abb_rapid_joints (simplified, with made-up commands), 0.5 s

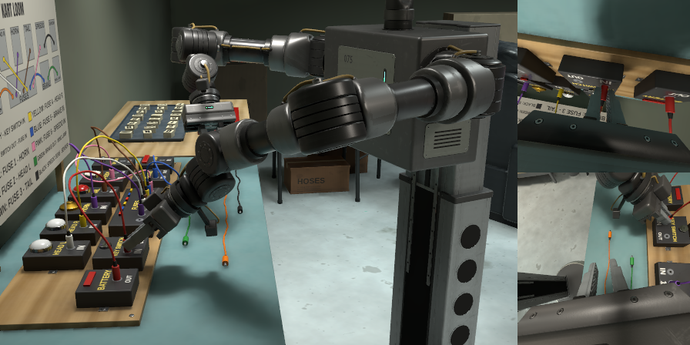R joints 94 43 -85 126 -54 5 95, 450 -84 181, 7 64 -76, 99 -11 0, 23. L joints 91 19 -113 95 -28 -33 -57, 671 32 65, 66 -38 -65, 49 87 0, 11. Torso joints 708. Base. Camera 883 1104 536, -39 -87 -30, -91 41 -1
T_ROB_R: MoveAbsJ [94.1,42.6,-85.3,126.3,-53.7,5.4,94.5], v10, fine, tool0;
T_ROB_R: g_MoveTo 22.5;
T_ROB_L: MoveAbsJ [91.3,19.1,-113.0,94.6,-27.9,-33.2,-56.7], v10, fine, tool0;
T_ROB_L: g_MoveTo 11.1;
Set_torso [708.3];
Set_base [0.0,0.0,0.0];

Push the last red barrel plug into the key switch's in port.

T_ROB_R: MoveAbsJ [94.0,42.5,-85.3,126.3,-53.7,5.4,94.6], v10, fine, tool0;
T_ROB_L: MoveAbsJ [91.5,19.2,-112.9,94.8,-28.1,-33.2,-56.6], v10, fine, tool0;
T_ROB_L: g_MoveTo 26.1;
